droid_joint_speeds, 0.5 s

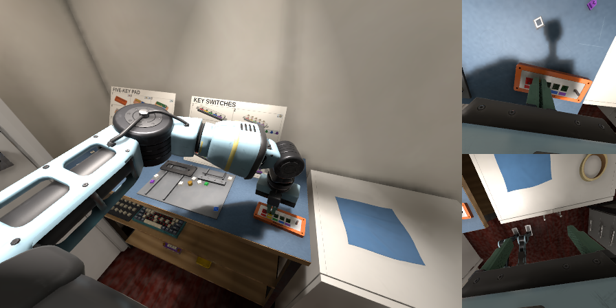R joints -4 114 41 115 -68 89 -141, 413 -377 201, 0 0 -100, 0 -100 0, 110. L joints 124 8 -109 83 100 -74 66, 511 -4 32, 0 1 -100, -12 -99 -1, 3. Torso joints 412. Base. Camera 192 28 473, 76 25 -60, 32 -95 0

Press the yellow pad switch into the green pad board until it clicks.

[0.01, 0.00, 0.01, 0.00, 0.01, 0.01, 0.00, 0.00, 0.03, -0.01, -0.04, 0.00, 0.03, 0.03, 0.00, 0.96, -0.004, 0.000, 0.000, 0.000]
